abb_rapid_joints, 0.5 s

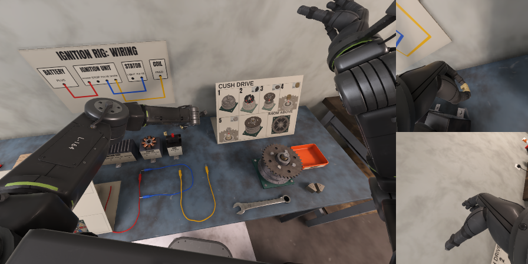R joints 49 41 -24 135 5 -73 140, 541 -183 587, 77 61 17, 61 -79 4, 81, tips 13 -10 103, 18 89 104, 3 90 105, -11 90 102, -24 88 86. L joints 76 16 -113 64 45 -71 121, 634 150 70, 10 -1 -100, -66 -75 -6, 7, tips 13 -24 104, 13 -52 105, 6 -36 58, -9 -34 52, -17 -33 47. Torso joints 861. Base. Camera 130 8 675, 62 8 -78, 12 -99 0
T_ROB_R: MoveAbsJ [49.2,41.4,-24.1,135.2,4.9,-73.4,139.6], vmax, fine, tool0;
T_ROB_R: g_MoveTo 80.6;
T_ROB_R: Set_thumb [12.5,-10.4,103.3];
T_ROB_R: Set_index [17.8,89.0,104.3];
T_ROB_R: Set_middle [3.3,89.6,105.3];
T_ROB_R: Set_ring [-10.6,89.9,102.2];
T_ROB_R: Set_little [-23.7,87.9,85.8];
T_ROB_L: MoveAbsJ [75.7,15.7,-112.5,64.1,44.8,-70.9,120.6], vmax, fine, tool0;
T_ROB_L: g_MoveTo 7.3;
T_ROB_L: Set_thumb [12.8,-24.2,104.5];
T_ROB_L: Set_index [13.4,-51.8,105.2];
T_ROB_L: Set_middle [5.6,-36.5,57.8];
T_ROB_L: Set_ring [-8.6,-33.9,52.4];
T_ROB_L: Set_little [-17.3,-32.6,47.4];
Set_torso [861.0];
Set_base [0.0,0.0,0.0];

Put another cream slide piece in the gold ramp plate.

T_ROB_R: MoveAbsJ [49.0,41.4,-24.1,135.1,4.7,-73.3,139.7], vmax, fine, tool0;
T_ROB_L: MoveAbsJ [88.3,25.6,-116.9,91.3,31.2,-80.1,142.8], vmax, fine, tool0;
T_ROB_L: g_MoveTo 0.0;
T_ROB_L: Set_thumb [14.2,-36.5,101.2];
T_ROB_L: Set_index [15.2,-40.7,101.3];
T_ROB_L: Set_middle [5.6,-36.5,54.0];
T_ROB_L: Set_ring [-8.5,-33.7,49.0];
T_ROB_L: Set_little [-17.2,-32.6,44.0];
Set_torso [862.2];
Set_base [-0.1,-0.1,0.0];
